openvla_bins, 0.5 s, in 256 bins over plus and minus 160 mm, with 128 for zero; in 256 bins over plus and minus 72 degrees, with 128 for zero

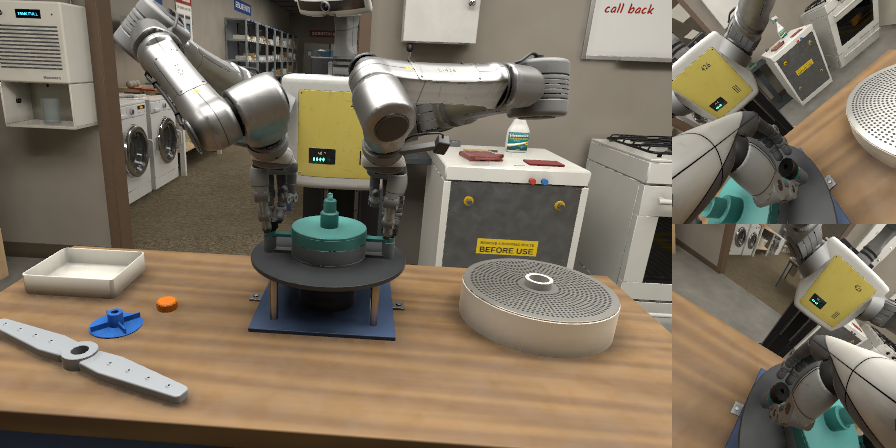R -116 -9 880, -3 95 32, 16 -31 94, 38, tips 14 24 134, 26 78 135, 6 78 135, -11 43 71. L 94 2 870, -3 95 31, -15 30 -94, 38, tips 14 -24 134, 26 -77 135, 7 -78 135, -11 -43 71. Base. Camera 1245, 4 -95 -31

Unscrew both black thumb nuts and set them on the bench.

129 128 128 128 127 128 50 129 134 128 128 120 128 128 120 128 128 128 128 128 128 128 128 127 128 54 129 122 128 128 135 128 128 136 128 128 128 128 128 128 128
